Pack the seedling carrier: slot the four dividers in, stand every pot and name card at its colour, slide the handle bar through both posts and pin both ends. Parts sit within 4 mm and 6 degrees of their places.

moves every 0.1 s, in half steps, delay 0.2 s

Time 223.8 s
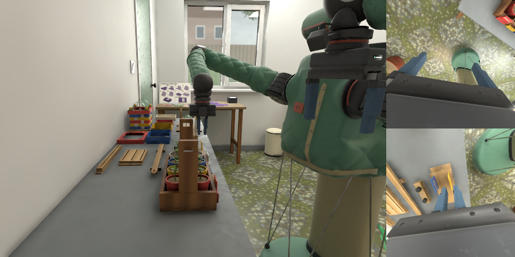C514 R507567495500600500600500505015e507474615 L565524356500600500469500595110e665508290

hold
hold
hold
hold
R501512501500498500500
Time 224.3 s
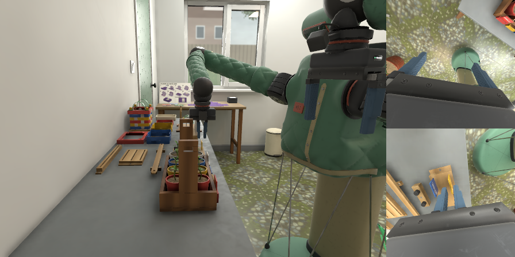C514 R507571495500600500600500505015e507476615 L565525356500600500469500595110e665508290

R501526501
R501534501
R500530503
R500516503
Re496496493
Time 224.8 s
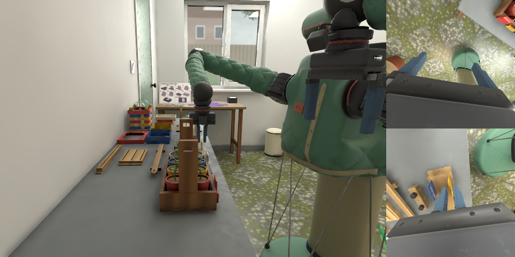C514 R507576495500600500600500506015e505478614 L565525356500600500469500595110e665508290

hold
R501498501500500500485
R501498501
hold
hold
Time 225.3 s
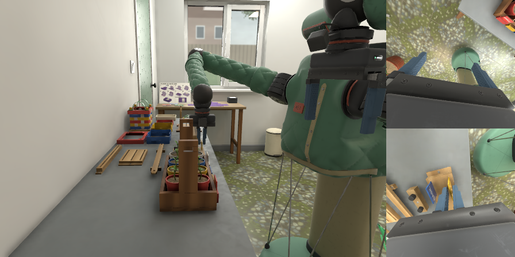C514 R507578495500600500600500506012e504478613 L565525356500600500469500595110e665508290

hold
hold
R501480501
R501458501
R503436494
R503424483e506464486
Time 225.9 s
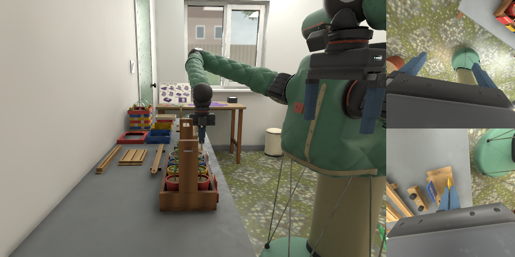C514 R507575495500600500600500506002e505478613 L565525356500600500469500595110e665508290

R505424455e490452456
R508432429e474448424
R509452408e463452401
R509466400e460458390
R511478395e458468380
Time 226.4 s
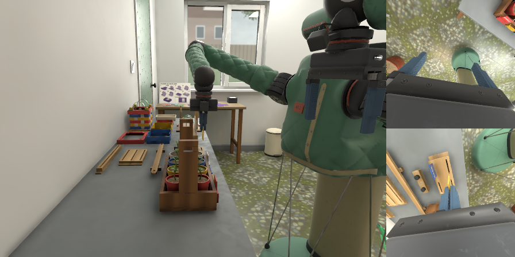C514 R508558484500600500600500506002e504468606 L565525356500600500469500595110e665508290

R511486398e461476383
R509492394e463482376
R509496394e467488377
R511498395e471494379
R511500392e477498378
